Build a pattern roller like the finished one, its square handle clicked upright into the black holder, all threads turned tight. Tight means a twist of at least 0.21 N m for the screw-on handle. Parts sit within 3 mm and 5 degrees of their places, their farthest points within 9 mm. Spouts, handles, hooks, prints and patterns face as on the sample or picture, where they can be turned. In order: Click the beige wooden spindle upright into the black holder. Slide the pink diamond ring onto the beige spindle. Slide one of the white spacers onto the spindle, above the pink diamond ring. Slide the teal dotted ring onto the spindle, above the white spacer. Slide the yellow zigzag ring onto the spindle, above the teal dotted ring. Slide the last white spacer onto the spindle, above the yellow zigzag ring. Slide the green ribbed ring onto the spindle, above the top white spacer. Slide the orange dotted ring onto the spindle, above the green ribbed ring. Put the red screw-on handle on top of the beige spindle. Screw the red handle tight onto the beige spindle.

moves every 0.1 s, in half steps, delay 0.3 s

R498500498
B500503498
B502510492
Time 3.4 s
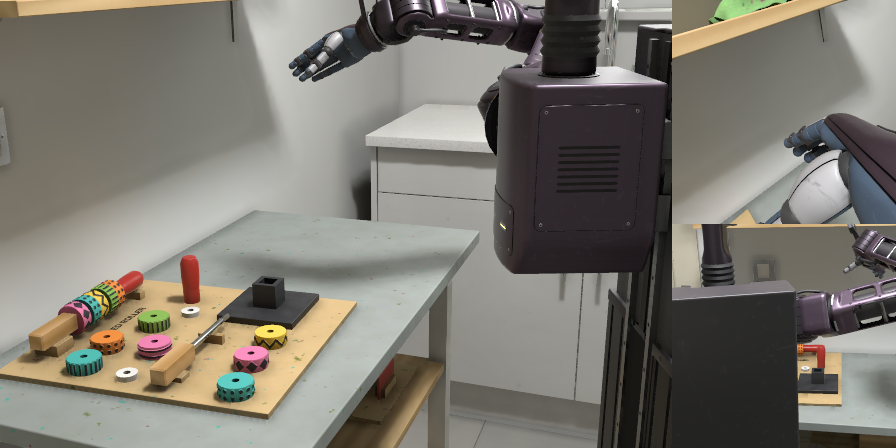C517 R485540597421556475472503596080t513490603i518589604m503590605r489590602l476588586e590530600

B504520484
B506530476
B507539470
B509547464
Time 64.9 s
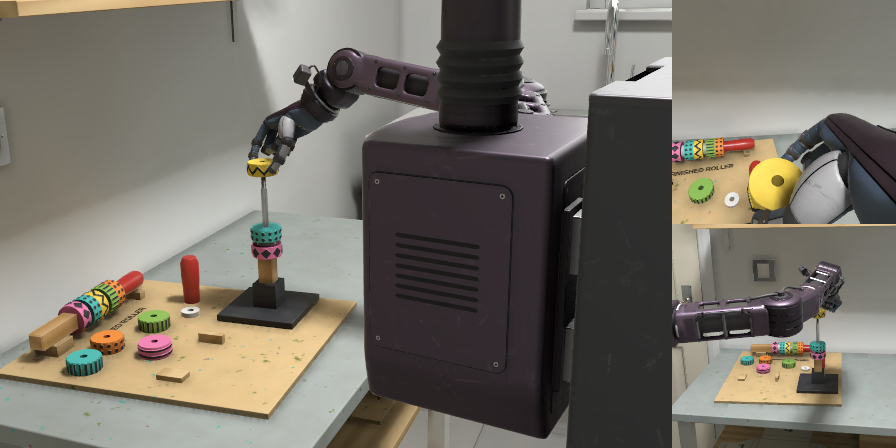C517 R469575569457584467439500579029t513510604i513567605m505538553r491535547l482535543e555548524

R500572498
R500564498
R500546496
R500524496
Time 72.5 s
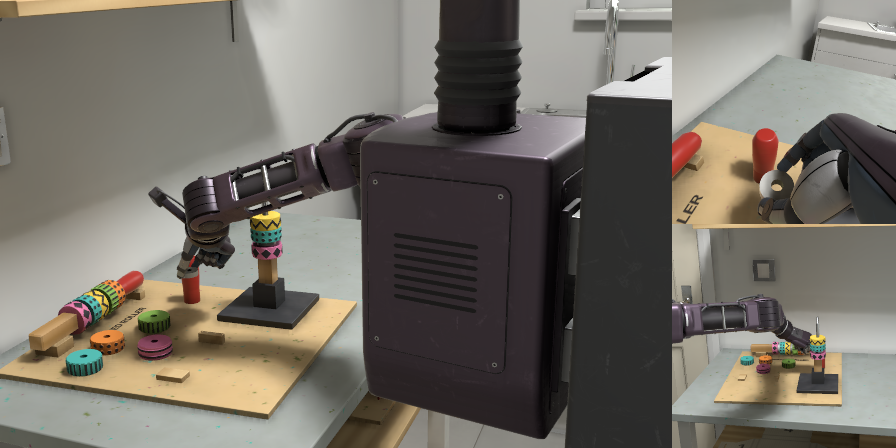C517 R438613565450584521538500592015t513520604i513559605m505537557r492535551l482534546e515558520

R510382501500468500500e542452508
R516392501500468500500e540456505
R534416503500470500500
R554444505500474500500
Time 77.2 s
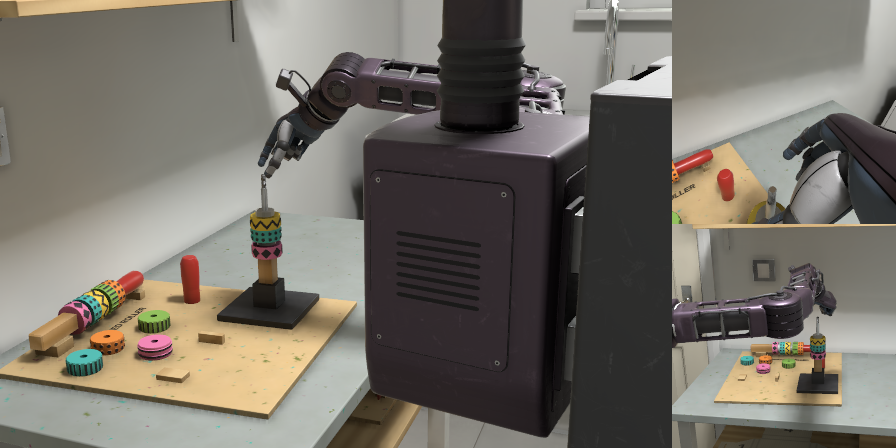C517 R470573568445583488479500598042t512502605i513577605m505537562r492534555l482533549e560546523

R417522461499510506500e436492502
R434546468500510504500e444506501
R456574476500510504500
R471594483502508504500
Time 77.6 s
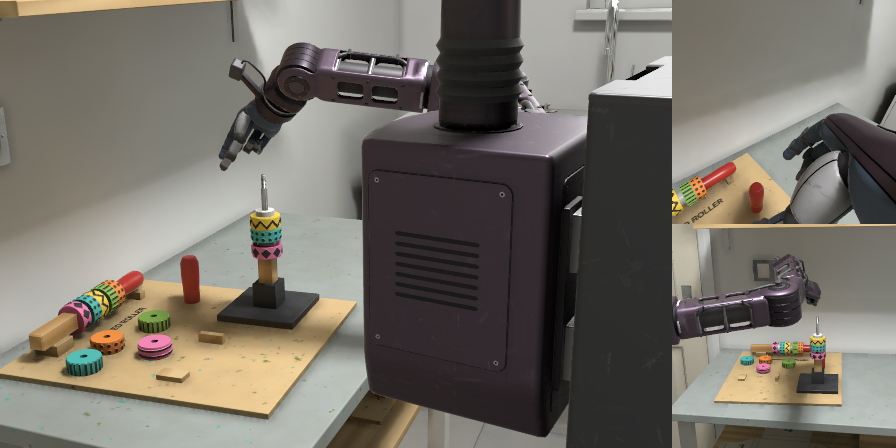C517 R453570561443581492485500599042t513502605i513577606m505537562r492533556l482533550e548543525

R481604488502508504500
R483608488500508504500
R483608488500508504500
R483608487500506504500e470548493
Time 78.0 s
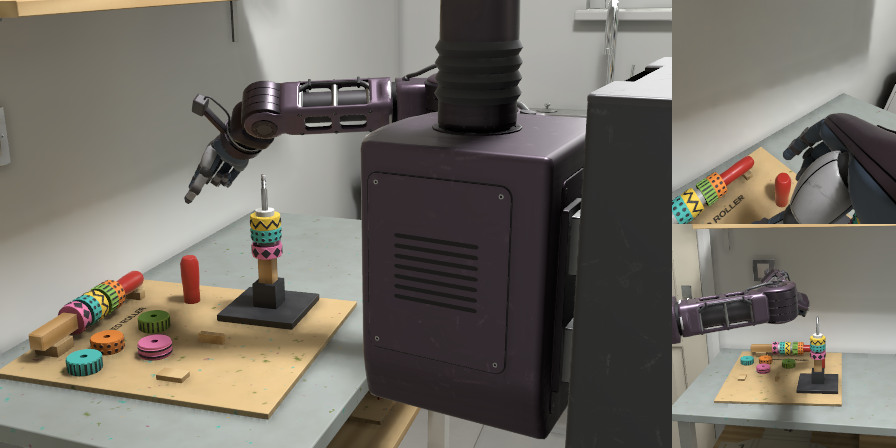C517 R442583556440580496492499600042t513502605i513577606m505537562r492533556l482533550e538547525

R485606489500508504500e467548491
R485600491500508504500e463546489
R487584491
R491558493502504502500
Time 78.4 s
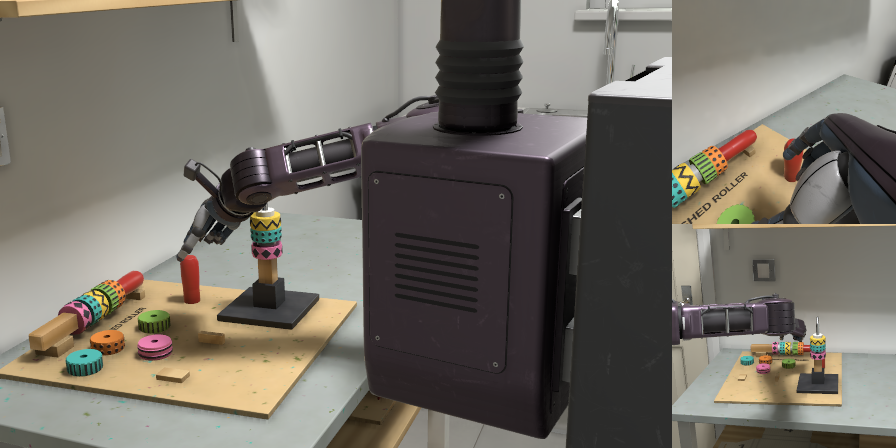C517 R439605554438578498497500600042t513502605i513577606m505537562r492533556l482533550e532557524

R497532494
R500512496
hold
hold
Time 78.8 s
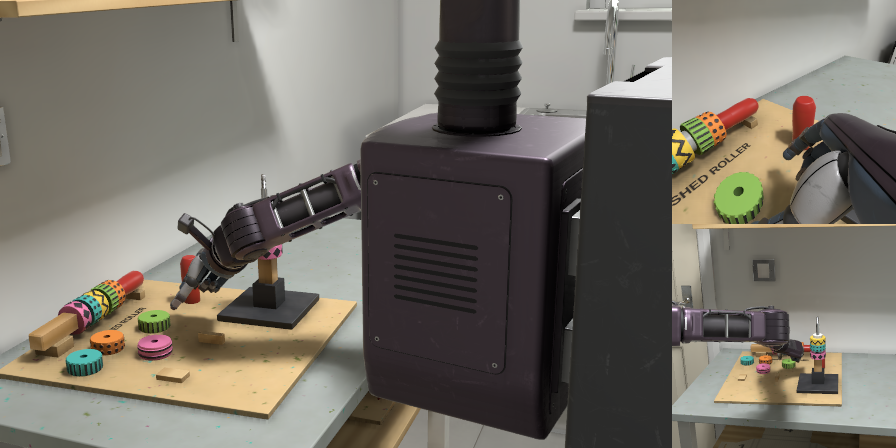C517 R436623553436577501501500600042t513502605i513577606m505537562r492533556l482533550e526565522

hold
R490502497
R478506498
R464512497
R456518498
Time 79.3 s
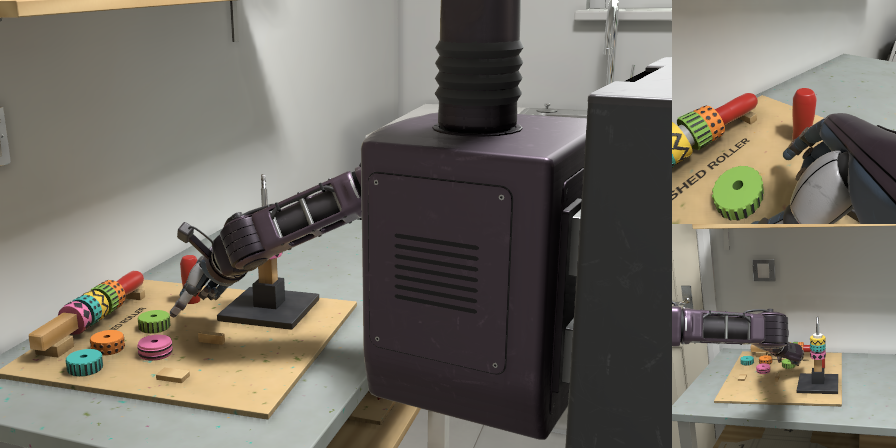C517 R436624553436577502502499600042t513502605i513577606m505537562r492533556l482533550e526566522

R460522499500500500500
R472522498t500505500i500495500
R484518497t500511500i500489500
R492516497t500501500i500499500
